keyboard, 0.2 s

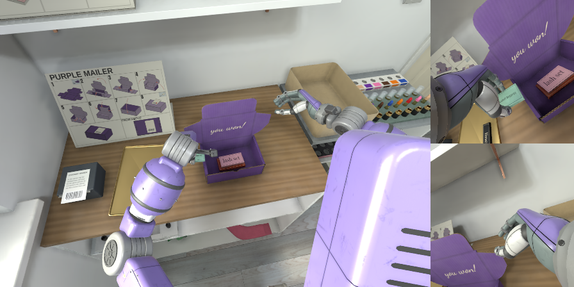R 219 532 530, -84 52 17, 9 -17 98, 26, tips 15 27 125, 21 67 126, 4 68 125, -13 67 121. L -81 626 391, 0 100 0, 10 0 -100, 39, tips 15 -19 124, 21 -73 126, 4 -73 125, -12 -72 122. Base. Camera 1548, 0 82 57, 100 0 0

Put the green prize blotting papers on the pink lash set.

R> x1 L> d43 w11 q2 x15
